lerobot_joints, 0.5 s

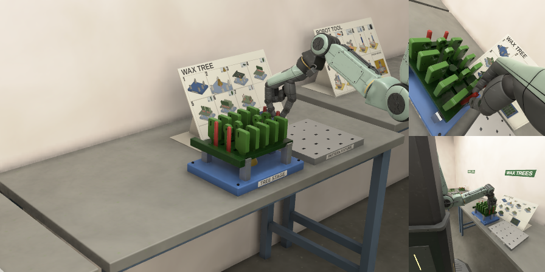R joints 74 4 104 21 -76 -33, 299 -456 155, 2 -2 -100, 76 -65 3, 3, tips 19 40 148, 22 69 150, 8 54 76, -13 51 67. Torso joints 824. Base. Camera 1071 1332 863, -26 -89 -38, -96 28 2
{"j1.pos": 74.4, "j2.pos": 4.1, "j3.pos": 104.0, "j4.pos": 21.2, "j5.pos": -75.8, "j6.pos": -33.4, "grip.pos": 2, "thumb_x.pos": 19.1, "thumb_y.pos": 39.6, "thumb_z.pos": 147.6, "index_x.pos": 21.8, "index_y.pos": 68.7, "index_z.pos": 149.9, "middle_x.pos": 8.4, "middle_y.pos": 53.9, "middle_z.pos": 75.7, "ring_x.pos": -13.3, "ring_y.pos": 51.2, "ring_z.pos": 67.5, "t1.pos": 823.6, "forward.pos": 0.0, "left.pos": 0.0, "turn_left.pos": 0.0}

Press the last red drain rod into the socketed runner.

{"j1.pos": 74.6, "j2.pos": 5.0, "j3.pos": 113.4, "j4.pos": 20.7, "j5.pos": -85.4, "j6.pos": -29.9, "grip.pos": 16, "thumb_x.pos": 19.1, "thumb_y.pos": 31.1, "thumb_z.pos": 148.3, "index_x.pos": 19.5, "index_y.pos": 83.0, "index_z.pos": 149.6, "middle_x.pos": 7.5, "middle_y.pos": 52.6, "middle_z.pos": 87.5, "ring_x.pos": -13.3, "ring_y.pos": 48.7, "ring_z.pos": 78.7, "t1.pos": 823.8, "forward.pos": -0.2, "left.pos": 0.1, "turn_left.pos": 0.0}
